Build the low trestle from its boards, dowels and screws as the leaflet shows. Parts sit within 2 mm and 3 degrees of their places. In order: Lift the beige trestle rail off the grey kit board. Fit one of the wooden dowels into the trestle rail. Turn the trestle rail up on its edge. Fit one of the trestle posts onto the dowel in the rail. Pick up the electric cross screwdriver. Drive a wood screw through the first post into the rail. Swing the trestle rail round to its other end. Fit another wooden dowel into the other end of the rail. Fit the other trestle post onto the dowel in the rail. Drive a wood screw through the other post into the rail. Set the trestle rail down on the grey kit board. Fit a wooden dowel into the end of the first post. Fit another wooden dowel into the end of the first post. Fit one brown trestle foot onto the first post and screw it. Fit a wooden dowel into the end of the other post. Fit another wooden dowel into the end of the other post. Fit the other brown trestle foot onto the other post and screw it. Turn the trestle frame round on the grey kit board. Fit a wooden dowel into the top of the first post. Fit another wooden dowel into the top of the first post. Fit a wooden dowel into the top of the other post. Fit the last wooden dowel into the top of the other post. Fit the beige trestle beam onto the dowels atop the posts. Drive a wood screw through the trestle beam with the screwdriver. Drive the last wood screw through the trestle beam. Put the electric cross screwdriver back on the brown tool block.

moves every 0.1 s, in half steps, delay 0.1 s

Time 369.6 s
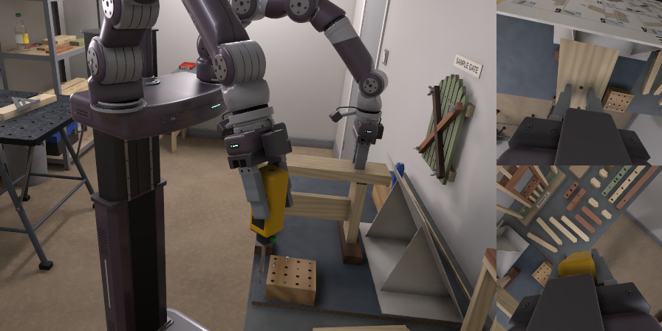C524 R514584394529592473431500427046e460492454 L582615522500600500491500400030e535514545

L421448513
L395456517
L382466516
L378478515
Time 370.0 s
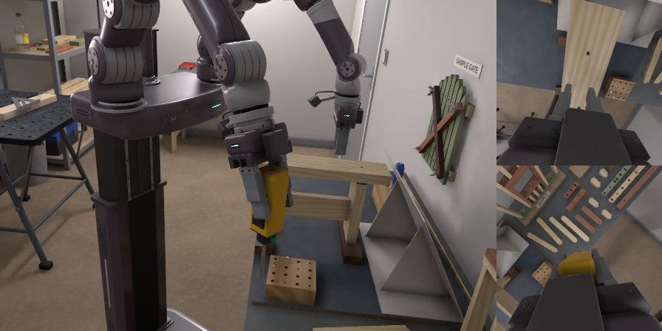C524 R514584394529592473431500427046e460492454 L565606524501600500491500400030e524501548

L376490513
L379502513
L382512513
L393524512
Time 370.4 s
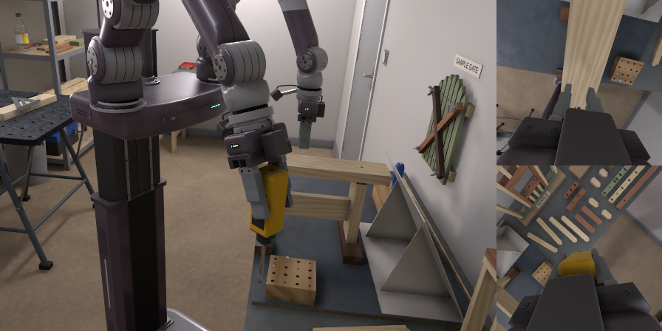C524 R514584394529592473431500427046e460492454 L539605526501600500491500400030e509492551

L417538509
L445544508
L473538506
L492528503
